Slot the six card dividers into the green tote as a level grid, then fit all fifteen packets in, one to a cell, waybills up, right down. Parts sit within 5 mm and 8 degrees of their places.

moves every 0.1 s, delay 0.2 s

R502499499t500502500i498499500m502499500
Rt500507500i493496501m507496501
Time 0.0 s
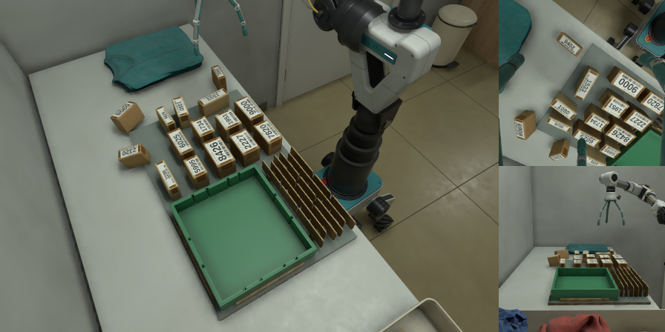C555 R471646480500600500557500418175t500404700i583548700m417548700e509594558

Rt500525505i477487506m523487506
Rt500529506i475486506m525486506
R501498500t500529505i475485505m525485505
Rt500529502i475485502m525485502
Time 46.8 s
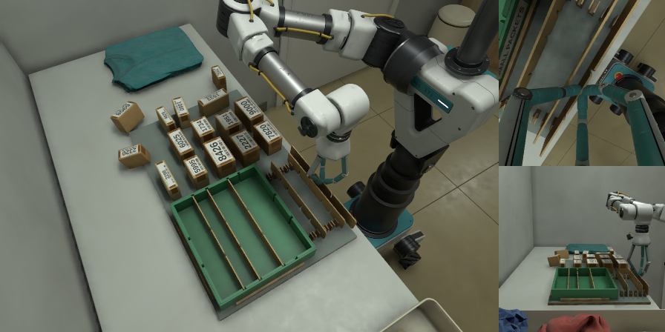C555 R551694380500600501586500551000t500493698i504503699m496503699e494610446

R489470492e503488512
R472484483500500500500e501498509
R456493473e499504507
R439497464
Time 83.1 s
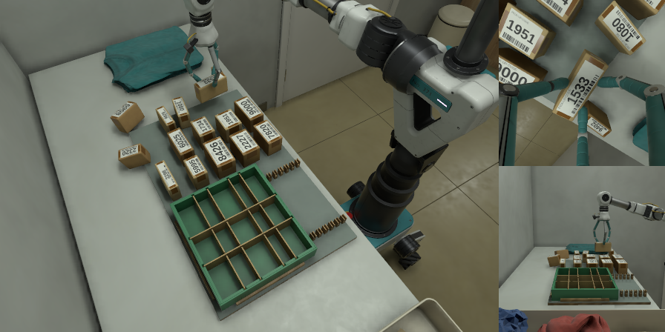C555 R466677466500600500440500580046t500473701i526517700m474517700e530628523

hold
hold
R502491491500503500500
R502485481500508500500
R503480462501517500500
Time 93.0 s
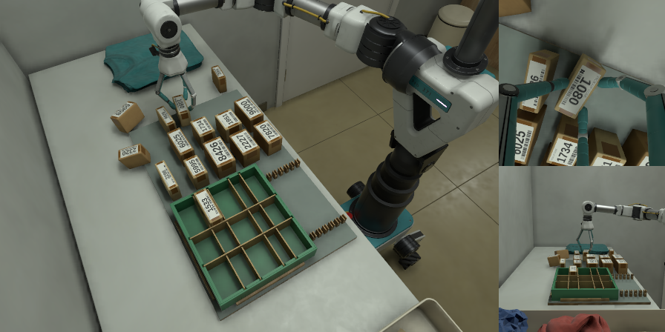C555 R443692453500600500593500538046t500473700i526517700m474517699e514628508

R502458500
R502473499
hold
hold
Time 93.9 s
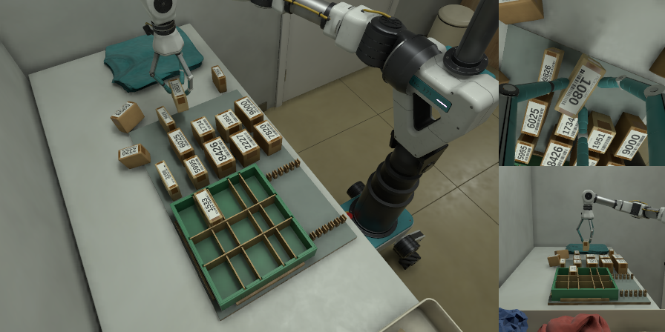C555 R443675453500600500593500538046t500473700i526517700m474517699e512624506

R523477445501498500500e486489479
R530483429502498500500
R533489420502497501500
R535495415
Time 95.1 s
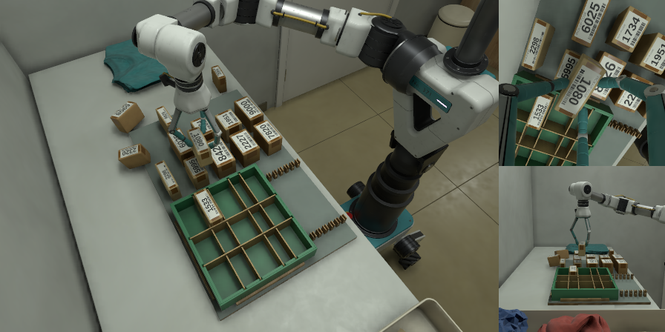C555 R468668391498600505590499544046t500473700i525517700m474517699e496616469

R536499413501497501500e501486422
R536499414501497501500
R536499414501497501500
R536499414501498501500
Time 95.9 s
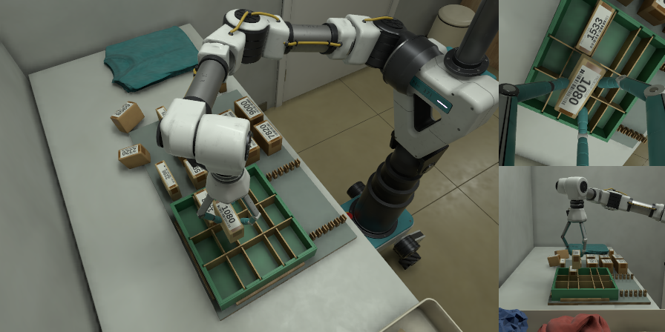C555 R491668336497600509587499549046t500473700i525517700m474517699e499608417

R510528477499499501500
R505531491
R503527497
R502517499
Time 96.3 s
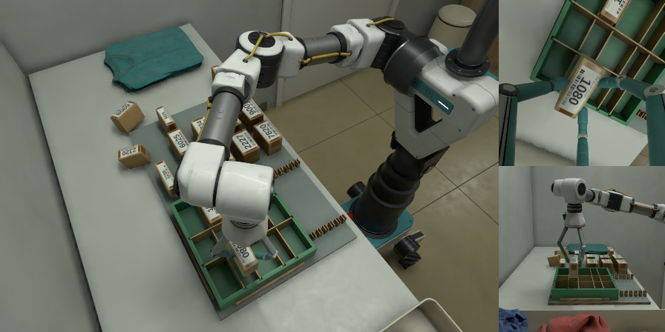C555 R498673320496599510586499550046t500473700i525517700m474517699e506610402

hold
hold
hold
hold
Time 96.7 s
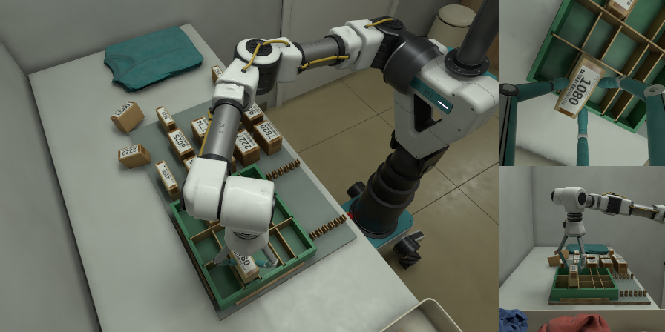C555 R498680319495599509586499551046t500473700i525517700m474517699e505614402

R502504500
R502509500
R503510499
R503507498
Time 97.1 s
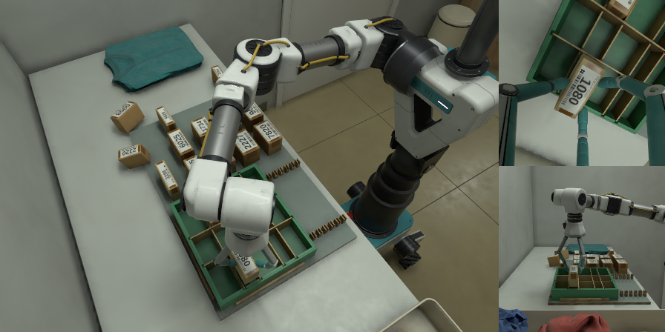C555 R498681319495600509586500551046t500473700i525517700m474517699e505614402

R503506498
R502507499
R500511502497500498500
R498515505494500497500
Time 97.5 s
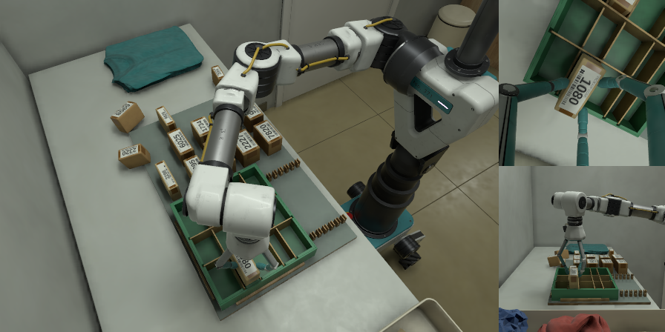C555 R498684318495599509586499551046t500473700i526517700m474517699e505616401

R498520506493500496500
R498522506493500496500
R499519503
R500514502
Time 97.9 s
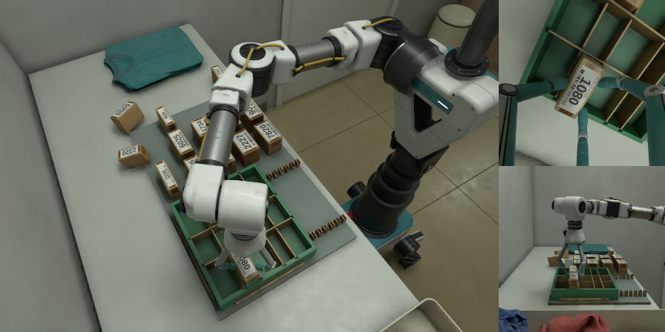C555 R498689320498600504586500551046t500473700i525517700m474517699e502619405

R501507500
hold
hold
hold
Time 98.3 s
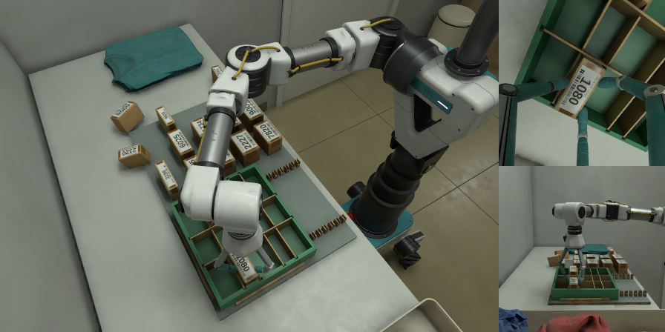C555 R498694320500600501586499551046t500473700i525517700m474517699e500623409

Rt500502499i500498500m501498500
Rt500501500i500499500m500499500
R501497500t500501500i501500500m499500500
R501493500t500501500i501500500m499500500
R501481500t500500499i501500500m499500500
R501469503t500499500i502501500m498501500
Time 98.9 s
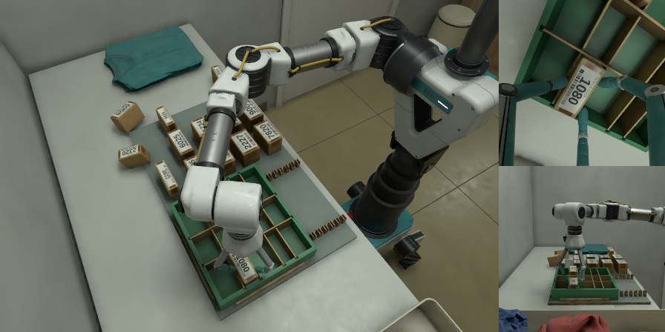C555 R497694320500600501586499551050t500470701i527518700m473518700e500623409

R496466511t500494500i505502500m495502500
R490471524t500487499i511504499m489505499
R480482542500499500500t500486499i511504500m489505500
R472491558t500492499i506502500m493502500
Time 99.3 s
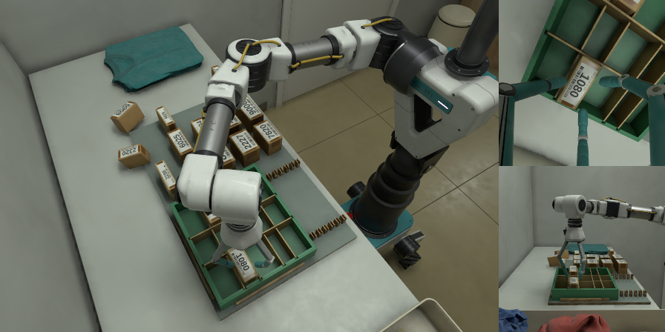C555 R497686322500600500586500551058t500466701i530520700m469520700e500620410

R466496571m499499500
R463498577
R462498580
R462499580501499500500
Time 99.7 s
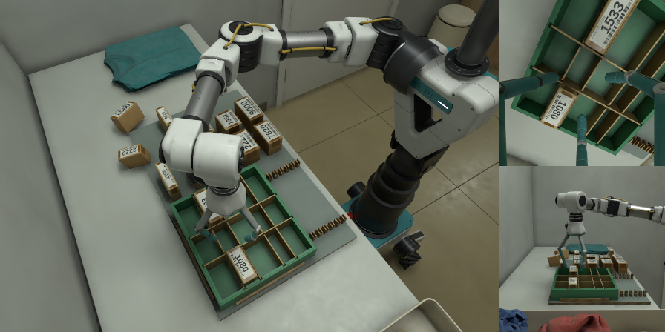C555 R487683340500600500586500552076t500456699i538522700m461522699e495618425

R462499580e500503569
R462499580e504503567
R462498580e508502566
R462498580500499500500
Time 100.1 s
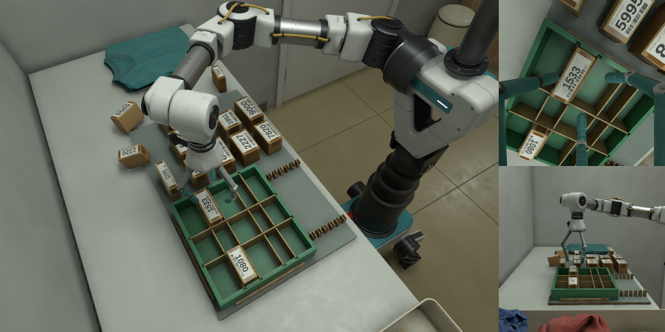C555 R472683369500600500585500552076t500456699i538522700m462522699e493620455

R462499580
R462500579
R463503576
R466508570
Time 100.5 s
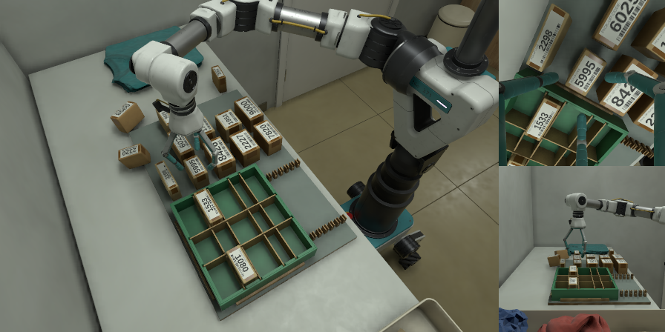C555 R461683391500600500585500553076t500456699i538522700m462522699e495620470

R474513555
R482516539
R491512522
hold
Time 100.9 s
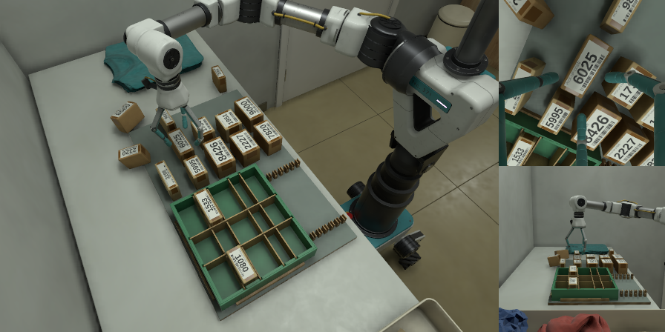C555 R450686412501600499585500553076t500456699i538522700m462522699e500623485

hold
hold
hold
R501506499500499500500
R501513499
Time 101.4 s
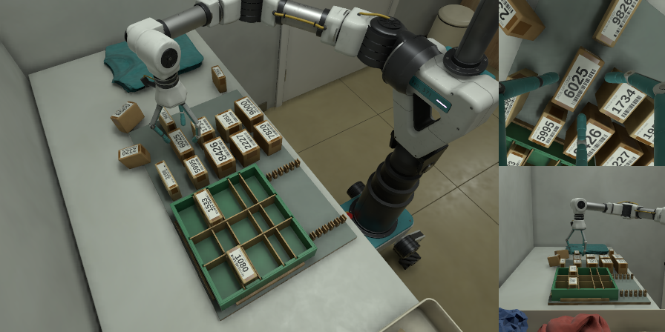C555 R448688416500600500585500553076t500456699i538522700m462522699e501625488

R501518500
R501516500e501504502
R502510500
hold
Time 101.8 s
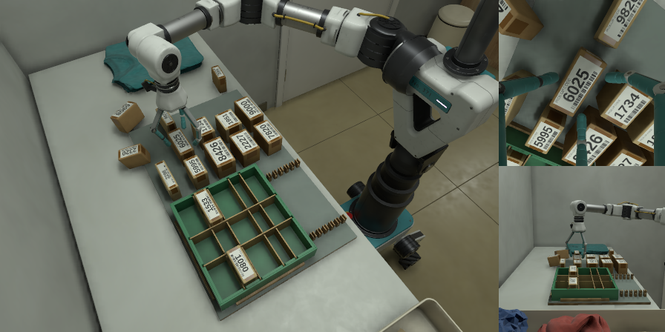C555 R448693416500600500584500554076t500456699i538522700m462522699e501626488

hold
hold
hold
Rt500513500i491494499m509495500
Rt500515500
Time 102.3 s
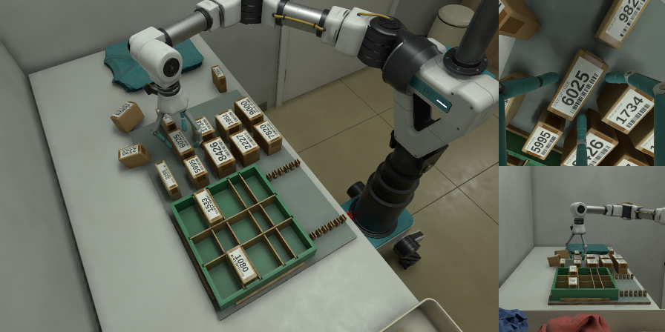C555 R448695416500600500584500554076t500456699i538522700m462522699e501626488

Rt500513500m508496500
Rt500512499i495497500m505497500
Rt500517498i493494500m507494500
Rt500520497i490491500m509492499
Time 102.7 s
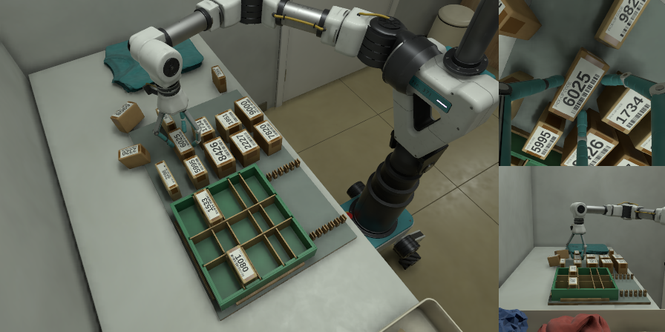C555 R448695416500600500584500554060t500465700i532519699m468519700e501626488

Rt500521497i488487499m511488499
Rt500523495i486483497m513485497
Rt500524494i485480495m514481495
hold
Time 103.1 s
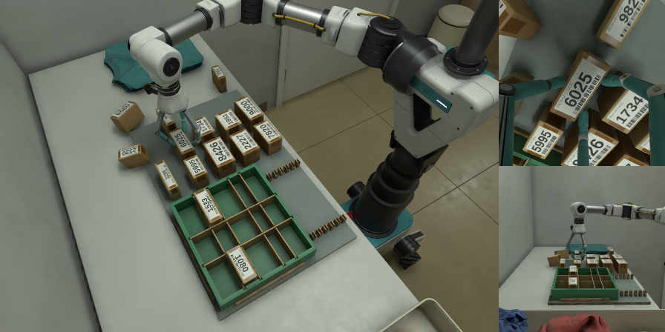C555 R448694416500600500584500554057t500468701i531520701m470520701e501626488

hold
R501490500
R501478500
R501461499t500505498i499497498m501497499
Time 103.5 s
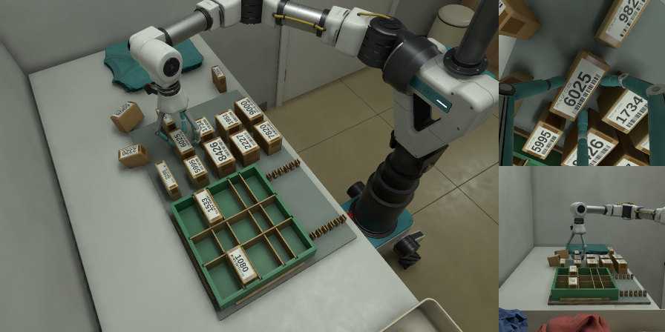C555 R448694416500600500584500554056t500467701i530519701m470519700e501626488

R502449499t500508497i498495497m501495498
R502449499t500512495i497493496m502493497
R502456500t500516495i494490496m504490497
R502472500t500520495i492487497m506488497
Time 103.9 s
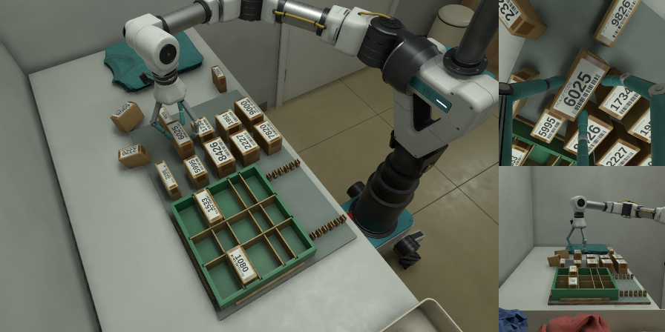C555 R448683416500600500584500554058t500466700i531520699m469520700e501623487

Rt500521496i491485498m508485498
R501493499
hold
hold
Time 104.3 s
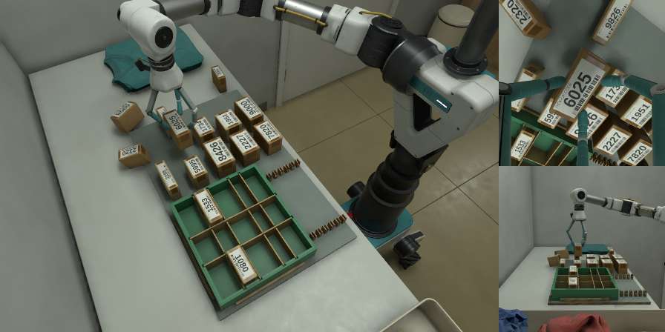C555 R448675416500600500584500554057t500467699i530519698m470519699e501620486

hold
R508492495
R518487490
R535484479499501499500
R551486469e501495500
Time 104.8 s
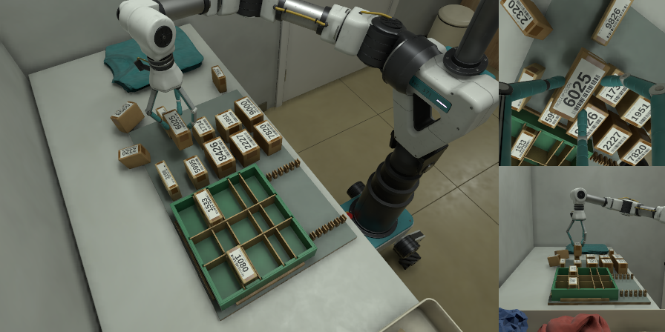C555 R448674416500600500584500554057t500467699i530519699m470519699e501619486

R564491460498501498500
R572494455497501498500
R577497453497501497500
R578498452497501497500
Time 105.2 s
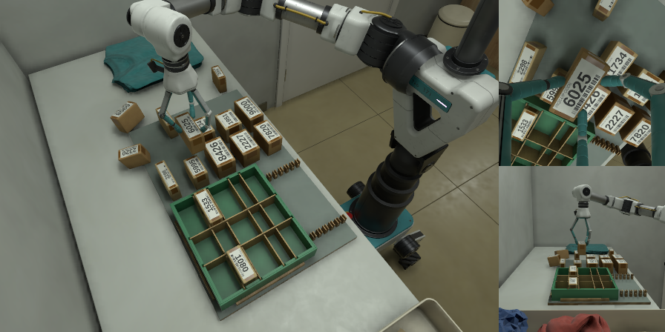C555 R461670408501600499585500553057t500467699i530519699m470519699e501618485

R578499452497501497500e492497479
R575499454497501497500
R566500460497500497500
R552502468498500497500
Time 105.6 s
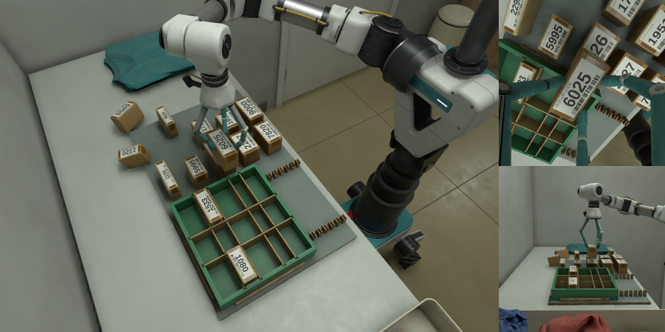C555 R486670393503600496585500552057t500467699i530519699m470519699e499617481

R534512480
R519522489
R509526496499500499500
R504524499
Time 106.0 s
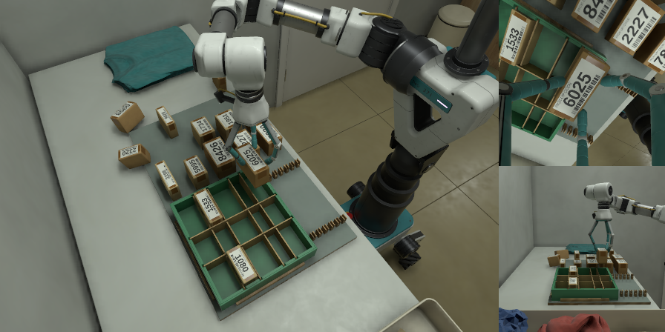C555 R504671381505600494585499552057t500467699i530519699m470519699e497616473

R502515500
hold
hold
hold
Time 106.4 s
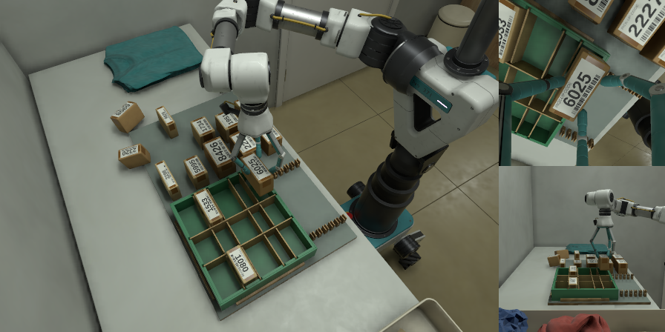C555 R506679380506600493585498552057t500467699i530519699m470519699e496620473

R501499500
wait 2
R501504499
R501509499
R501510500
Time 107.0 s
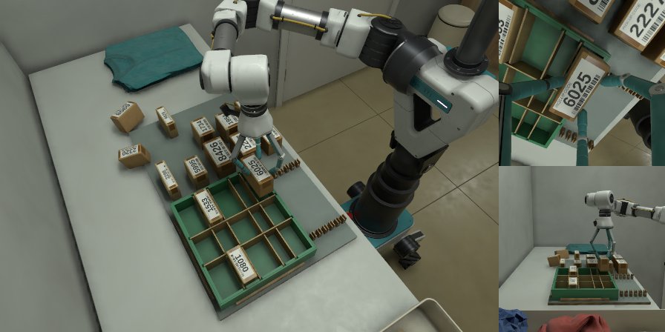C555 R506680380506600493585498552057t500467699i530519699m470519699e496620473

R500507501
R500506501
R501507500
R503511497503501502500
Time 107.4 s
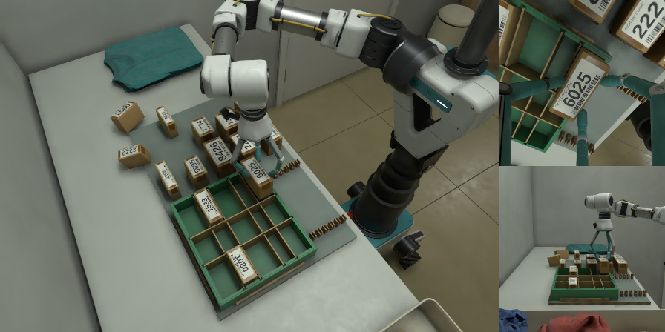C555 R505683381506600493585498552057t500467699i530519699m470519699e496622474

R504515495505501503500e496500486
R505519494506500504500e496498483
R504522494505500503500e496503486
R503519497503500503500e498505492
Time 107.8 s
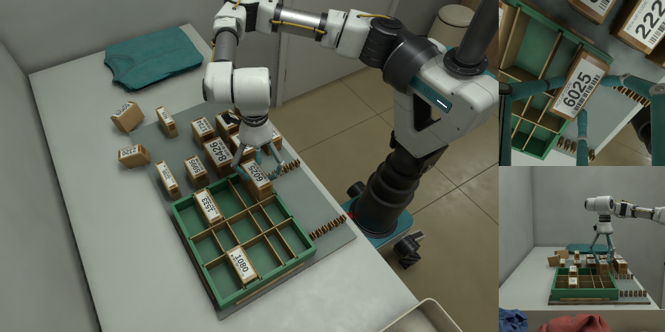C555 R506688380504600497586498551057t500467699i530519699m470519699e495622470

R503515499
R502507500501500501500
R502503500
hold
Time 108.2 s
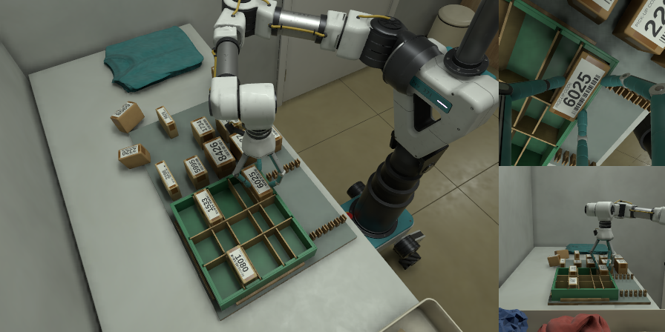C555 R506693379502600499586499551057t500467699i530519699m470519699e494623468

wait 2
Rt500503500i499498500m501499500
R501498500t500501500i500499500
R501497500t500500499i501500500m499500500
R501493499t500500499i501500500m499500500
R501483499t500499500i502500500m498500500
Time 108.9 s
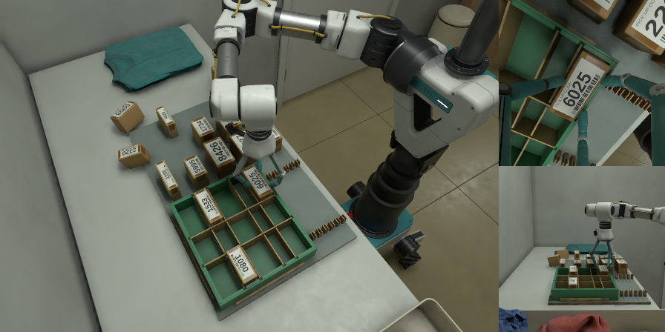C555 R506694379502600500586499551059t500465700i531520699m469519699e494623467

R500472500t500499500i502501500m498501500
R493471502t500494500i506502500m494502500
R482478506t500490500i508504500m492504500
R464488512t500492500i506502500m494503500
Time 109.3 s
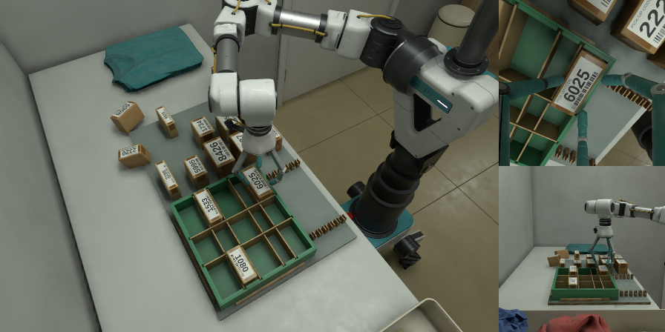C555 R506689379502600500586499551063t500463699i533520699m467520699e494622467

R447494517m497501500
R433497521500500501500
R427499523e504501514
R427501523500500502500
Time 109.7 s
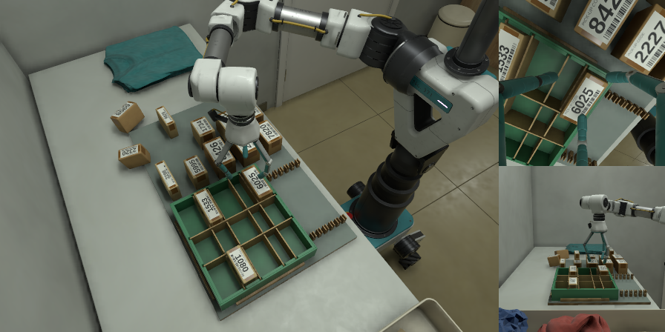C555 R494685383502600500586498551078t500454699i539523699m461523699e495621471

R432503522
R446506518
R462508513
R479507506
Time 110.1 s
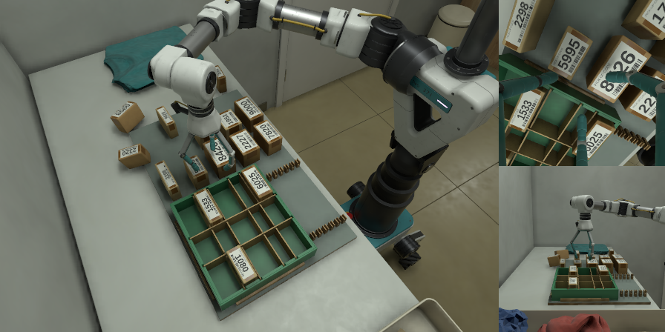C555 R468686391501600500586499551078t500454699i539523699m461523699e496621475

hold
hold
R501499500
hold
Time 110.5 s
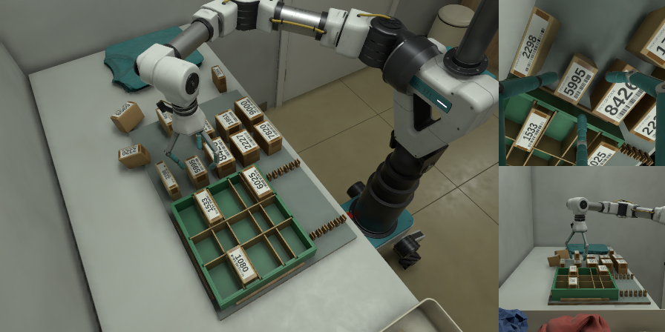C555 R463688392501600500586499552078t500454699i539523699m461523699e496622475

hold
R502506499
R502513499501500501500
R502517499
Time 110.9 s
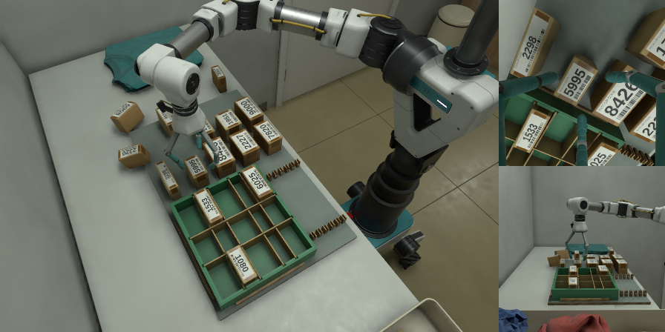C555 R463688392500600500586500551078t500454699i539523699m461523699e496622475

R501516499
R501510500500500500500
hold
hold
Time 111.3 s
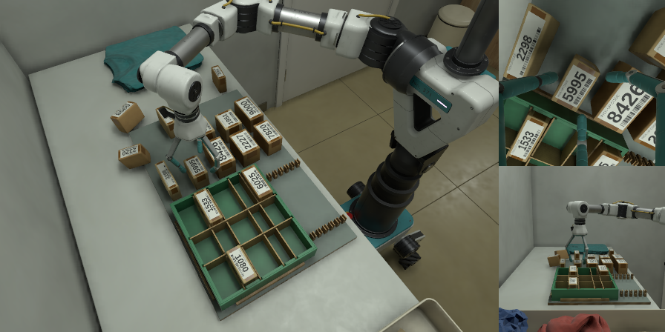C555 R463694392500600501586500551078t500454699i539523699m461523699e496624475

hold
hold
Rt500514500i486492500m514492500
hold
Rm512493500
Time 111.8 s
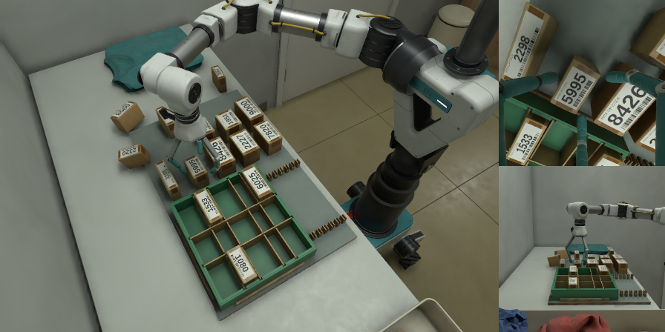C555 R463694392500600500586500551078t500455699i539523699m461523699e496625475

Rt500510500i493495500m508495500
Rt500515499i491492500m510492499
Rt500519498i488489499m512489498
Rt500522496i486486498m513487496
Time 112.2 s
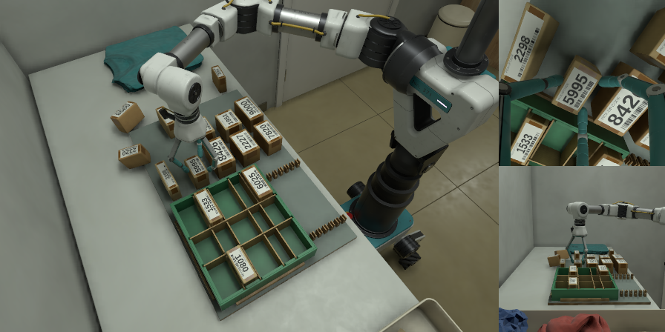C555 R463694392500600500586500551055t500464700i528518700m473518700e496625475

R502500500t500524495i485484496m513484495
Rt500525494i485482494m513482494
hold
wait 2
R502490500
